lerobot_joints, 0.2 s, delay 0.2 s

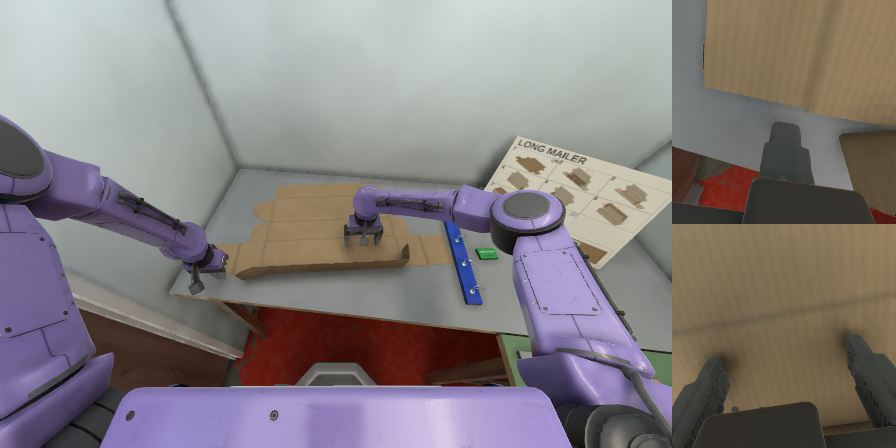R joints 92 19 60 76 -61 -73 72, 549 -89 27, 0 0 -100, 5 -100 0, 94. L joints 134 18 -10 116 -15 -15 6, 417 354 41, 5 0 -100, 6 -100 0, 0. Torso joints 777. Base. Head 0 53. Camera 124 1 686, 61 0 -80, 0 -100 0
{"right_j1.pos": 91.6, "right_j2.pos": 19.0, "right_j3.pos": 60.5, "right_j4.pos": 76.3, "right_j5.pos": -60.5, "right_j6.pos": -73.3, "right_j7.pos": 72.1, "right_grip.pos": 100, "left_j1.pos": 134.1, "left_j2.pos": 17.9, "left_j3.pos": -9.7, "left_j4.pos": 116.4, "left_j5.pos": -15.1, "left_j6.pos": -15.2, "left_j7.pos": 5.6, "left_grip.pos": 0, "t1.pos": 777.5, "forward.pos": 0.0, "left.pos": 0.0, "turn_left.pos": 0.0, "pan.pos": -0.1, "tilt.pos": 52.8}

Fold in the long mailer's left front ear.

{"right_j1.pos": 89.3, "right_j2.pos": 17.0, "right_j3.pos": 60.1, "right_j4.pos": 73.8, "right_j5.pos": -61.6, "right_j6.pos": -71.5, "right_j7.pos": 71.4, "right_grip.pos": 100, "left_j1.pos": 134.7, "left_j2.pos": 3.1, "left_j3.pos": -7.1, "left_j4.pos": 133.9, "left_j5.pos": -14.0, "left_j6.pos": 7.4, "left_j7.pos": 6.5, "left_grip.pos": 0, "t1.pos": 778.0, "forward.pos": 0.0, "left.pos": 0.0, "turn_left.pos": 0.0, "pan.pos": -0.1, "tilt.pos": 52.8}
